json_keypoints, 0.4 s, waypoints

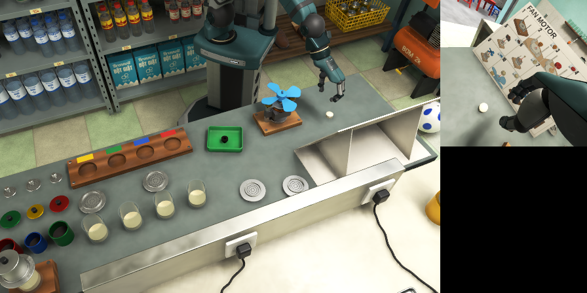R 307 515 922, 0 0 -100, 45 89 0, 38, tips 15 20 124, 24 73 126, 7 73 125. Base. Camera 1287 560 1784, -56 -26 -79, -42 91 0
{"arm": {"points": [306.1, 514.9, 1041.6, 293.6, 489.0, 921.6, 319.8, 540.8, 921.7], "thumb": [14.9, 20.1, 124.2], "index": [24.1, 73.2, 125.5], "middle": [6.5, 73.1, 124.9]}, "base": [0.0, 0.0, 0.000]}

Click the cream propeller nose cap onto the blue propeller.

{"arm": {"points": [287.1, 542.5, 974.6, 275.4, 516.4, 854.4, 299.3, 569.8, 854.7], "thumb": [14.9, 20.2, 124.2], "index": [24.1, 73.6, 125.5], "middle": [6.6, 72.8, 124.9]}}
